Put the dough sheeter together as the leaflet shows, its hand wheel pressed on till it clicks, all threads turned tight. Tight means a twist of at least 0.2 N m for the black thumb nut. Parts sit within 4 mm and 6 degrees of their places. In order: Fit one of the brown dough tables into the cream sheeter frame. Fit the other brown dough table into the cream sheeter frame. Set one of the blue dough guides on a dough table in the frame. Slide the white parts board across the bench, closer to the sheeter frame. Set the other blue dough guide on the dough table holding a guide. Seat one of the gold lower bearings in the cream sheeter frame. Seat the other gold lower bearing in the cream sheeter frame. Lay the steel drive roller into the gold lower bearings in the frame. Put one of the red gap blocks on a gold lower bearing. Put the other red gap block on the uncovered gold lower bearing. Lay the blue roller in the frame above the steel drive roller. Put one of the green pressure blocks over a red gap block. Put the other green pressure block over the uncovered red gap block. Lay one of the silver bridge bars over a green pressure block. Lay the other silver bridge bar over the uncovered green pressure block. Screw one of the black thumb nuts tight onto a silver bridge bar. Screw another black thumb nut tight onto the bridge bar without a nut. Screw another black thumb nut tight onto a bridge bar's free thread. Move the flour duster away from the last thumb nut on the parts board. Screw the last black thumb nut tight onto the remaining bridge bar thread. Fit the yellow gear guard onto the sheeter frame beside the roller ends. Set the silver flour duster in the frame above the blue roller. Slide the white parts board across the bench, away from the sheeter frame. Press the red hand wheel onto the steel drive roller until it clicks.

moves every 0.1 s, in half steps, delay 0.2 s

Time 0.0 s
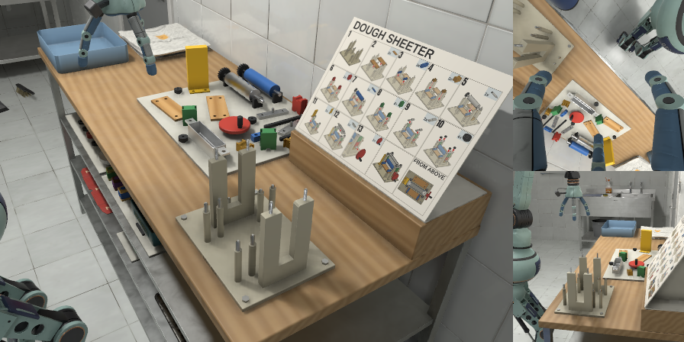C534 R440584470501600500427501569142t500418647i571541647m429541647e353509465

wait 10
B502498497
B507492488
B513483476
B518475465
B522470458
B524468454
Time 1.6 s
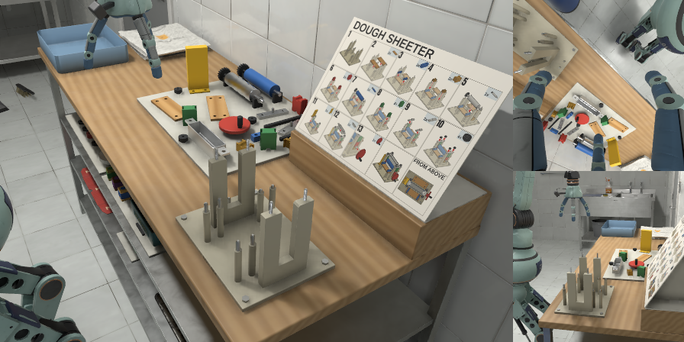C534 R448584463501600500432501573142t500418647i571541647m429541647e361509463

B524469454
B523471457
B519476465
B513482475
B507491487
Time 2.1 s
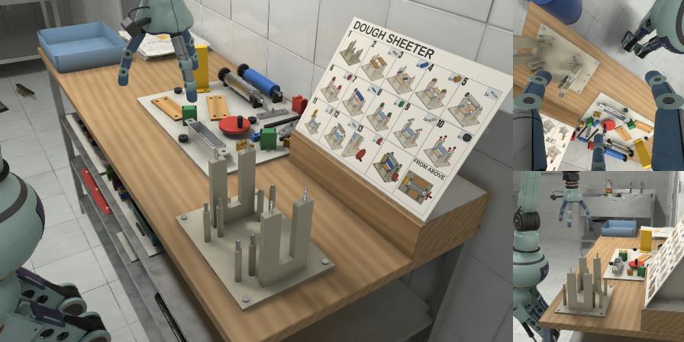C534 R469584440501600500445500584142t500418647i571541647m429541647e382509456

hold
hold
hold
hold
hold
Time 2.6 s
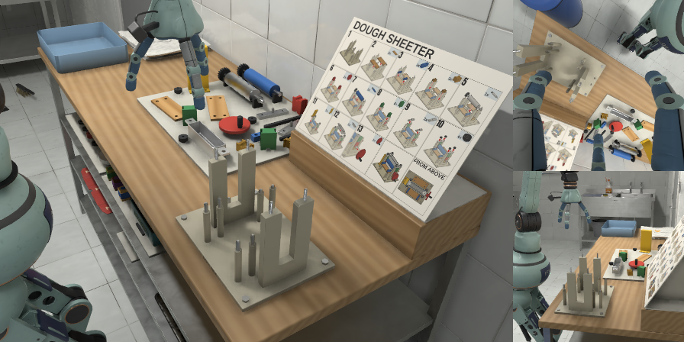C534 R469584439501600500446501584142t500418647i571541647m429541647e384509455

hold
hold
R502508518500496500500
R504518540500490500500
R506532569500482500500
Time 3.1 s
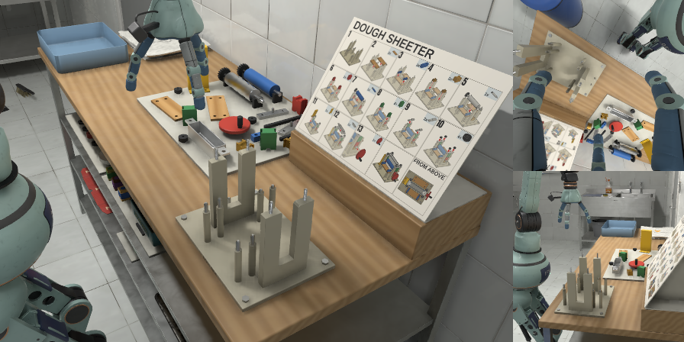C534 R470585440501600500446501584142t500418647i571541647m429541647e385509455

R507542593500476500500t500501500i499500500m501500500
R507546604499474502500t500506502i492496503m508496503
R507546604500474500500t500504500i496498500m504498500
R508546597500476500500t500507502i491495503m509495503
R507542588500478500500t500516503i479488504m521488504
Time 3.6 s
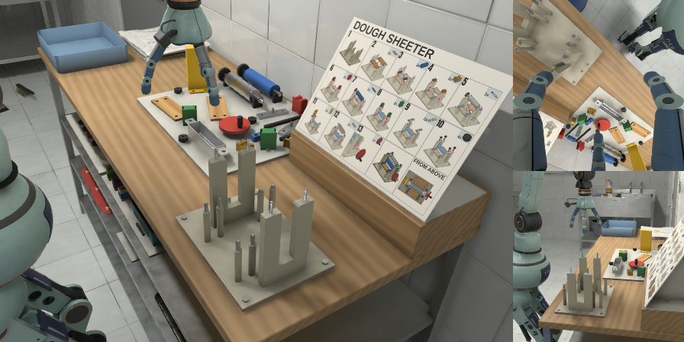C534 R472596464500600499429501570137t500422648i566538648m434538648e388510459

R507542588502478501500t500502499i500499498m500499498
R507540586502478501500i504502497m496502497
R507540586502478501500t500496497i508504496m492504496
R507540588500478500500t500503500i496498500m504498500
R507540588500478500500t500518502i477487502m523487502
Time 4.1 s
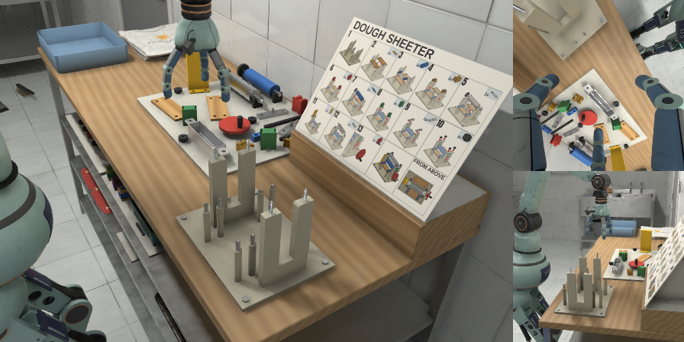C534 R474607488500600498416501554128t500427647i562536648m438536648e396514465

R507540586502478501500t500506499i498499499m502499499
R507540586502478501500t500501499
R507538586502478501500t500504499i497498499m503498499
R506540586502478501500t500499500i501500499m499500499
R506540586501480498500t500504500i494497500m506497500
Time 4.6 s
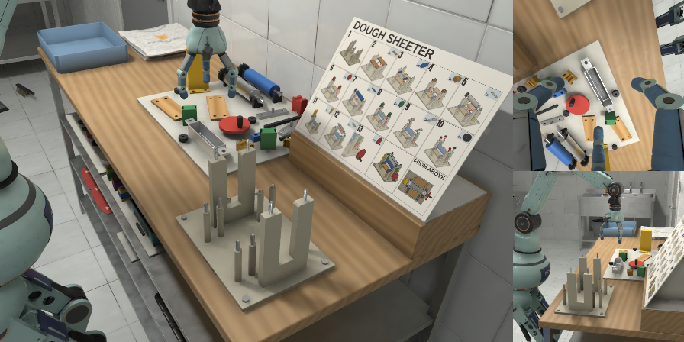C534 R476618512499600498406500535110t500437647i555531647m445531647e406521475

R507540586501480498500t500515499i481489498m519489498
R507540588502478501500t500506500i495498500m505498500
R506540586502478501500t500516499i483490498m517490498
R506540586502478501500t500498500i506504500m494504500
R506540586502478501500
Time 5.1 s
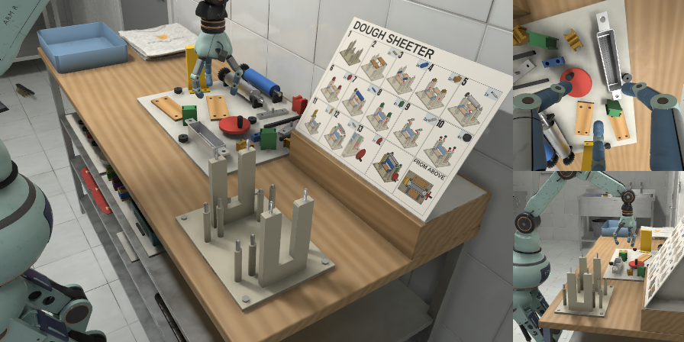C534 R477629536499600498401500516081t500449647i541524647m459524647e414532489

R505544588502478501500t500495500i508504500m492504500
R503550598502476501500t500498500i504502500m496502500
R498554604502474501500
R490558599503476499500i501501500m499501500
R482554579503482497500
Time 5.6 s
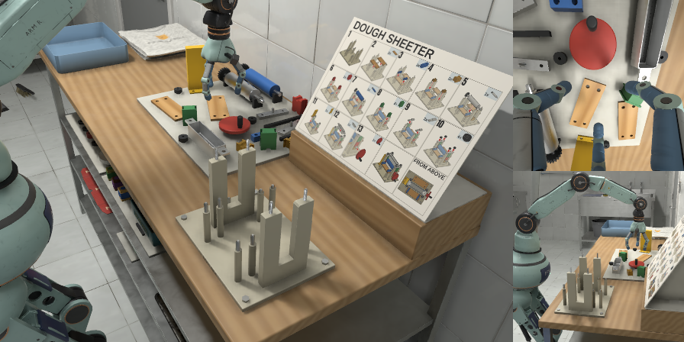C534 R478643565498600498400498491090t500447647i546526647m454526647e421551505

R475544553503488497500
R475532531504494500500
R485518511503498499500
hold
hold
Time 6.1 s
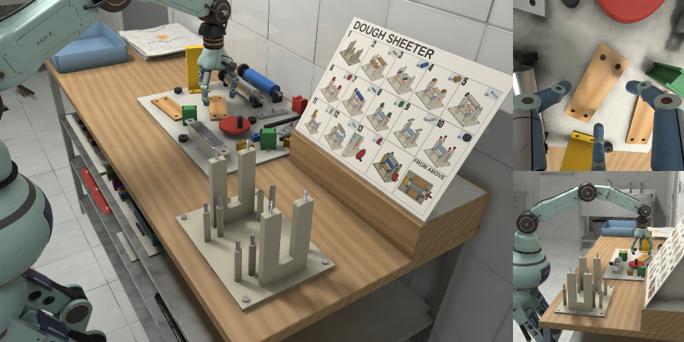C534 R473652575500600499401500483091t500447647i546527647m454527647e420560513

hold
R500500500
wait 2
R499512502502500501500
R499524502
R499534502
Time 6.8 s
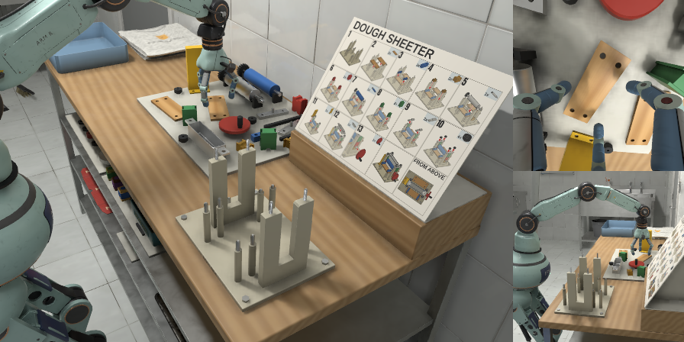C534 R473653575500600500401500483091t500447647i546527647m454527647e420560513

R499536502
R500528500
R500518500
R500508500
hold
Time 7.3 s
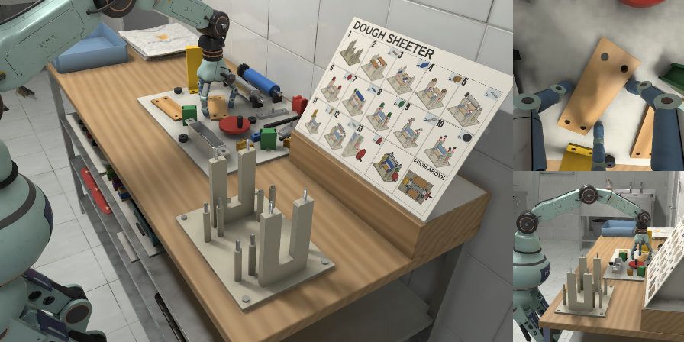C534 R473660576500600501401500483091t500447647i546527647m454527647e421564515

R500506500501500498500
Rt500505500i496497500m504497500
hold
hold
Rt500505500i495498500
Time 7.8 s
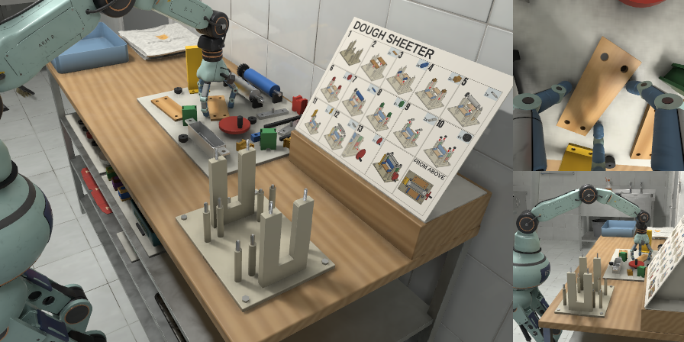C534 R472660575500600501401500483088t500450647i546526646m454526647e421564514

Rm505498500
Rt500505500i499500500m501500500
Rt500505499
hold
Rt500501499i498499500m502499500
Rt500506499i490494500m509494500
Rt500513498i483489498m517490498
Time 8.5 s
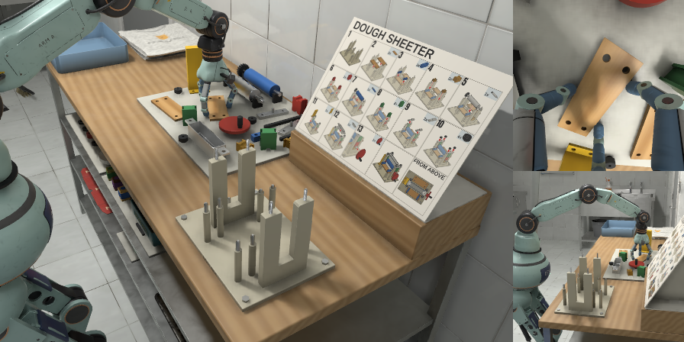C534 R473660575500600501401500483084t500455646i545527646m455526646e421564514

Rt500517497i478487496m522487496
hold
Rt500519496i483487496m517487496
Ri488488497m512488497
hold
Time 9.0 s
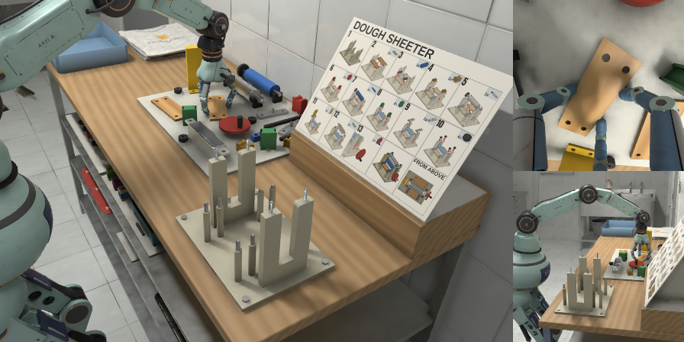C534 R472660575500600501401501483065t500456646i530524644m470524645e420563514

R502506501
R502496501
R502476501
R501456492500504500500
R502442479500510500500
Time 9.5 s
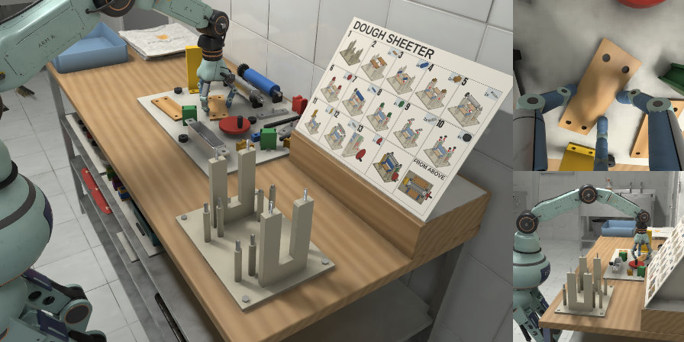C534 R473657575500600501401500483059t500456646i525523644m474523644e420562514

R505436455501520498500
R507436426501534498500
R508440400501546498500t500519496i496489498m504488498
R510446386501552496500
R511450376501556496500
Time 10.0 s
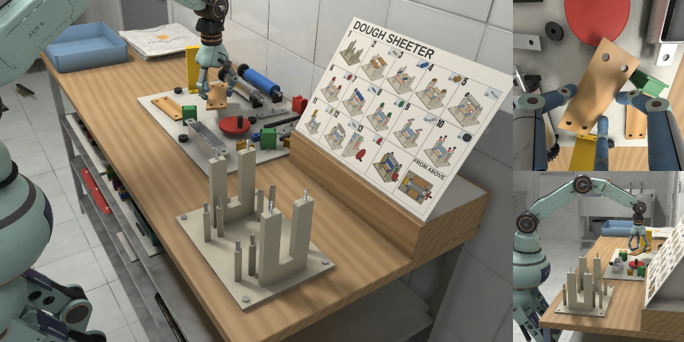C534 R474642560502600502400502508058t500456646i525523644m475523645e417545502

R510454375503556499500
R511458376503556499500
R511458376503558499500
R511458376503558499500
R512456374503558499500
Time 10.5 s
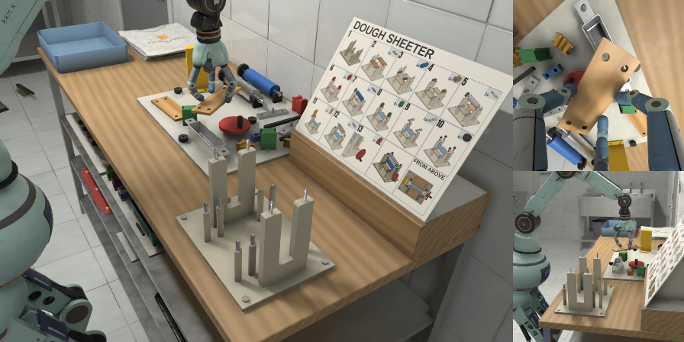C534 R477630526506600504418503558058t500456646i525523644m475523645e410526482

R513458377503556499500
R513458377503556497500
R513460377505558498500
R512458374504558500500i497488498m504487497
R512460374506558500500
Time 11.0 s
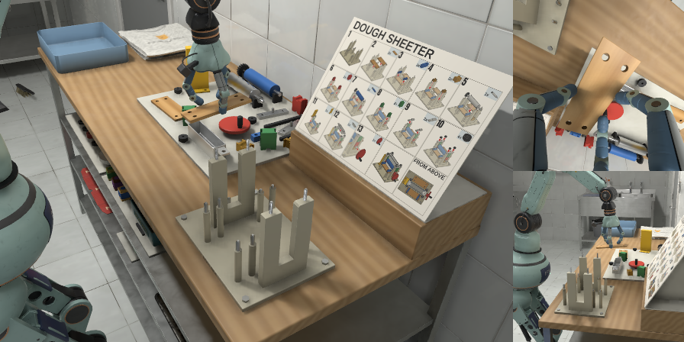C534 R480618492510599505460499592058t500456646i525523644m475523645e400516466

R514462375506558500500
R514464375507558503500
R515468373509558505500
R515474371510558506500
R516478369510558508500
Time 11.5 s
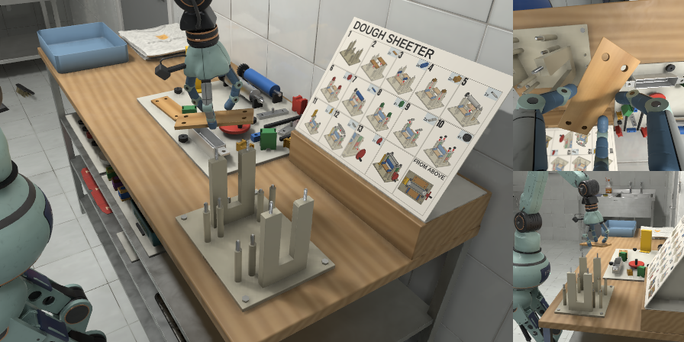C534 R484608458511599507514491599058t500456646i525523645m475523645e396513457

R515486373509558510500
R516494375511560511500
R516504391507556509500
R517518417503546508500m503486497
R517536444500536506500
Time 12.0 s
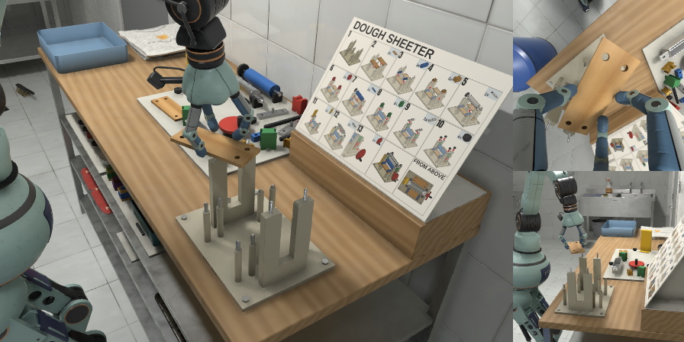C534 R488605424508599513564485575058t500456646i525523645m475523645e405517445

R520554465496530505500
R519574484491526501500
R519592501489520500500
R514590508492514499500
R509570505494508498500
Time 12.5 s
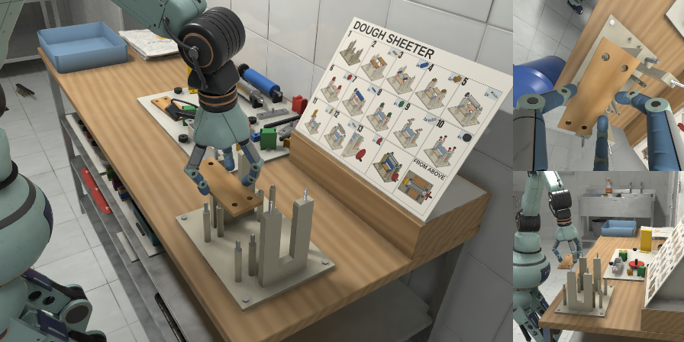C534 R493625415507600506584490554058t500456646i525523645m475523645e415523441

R501540503
hold
R499502502
R500500500
hold
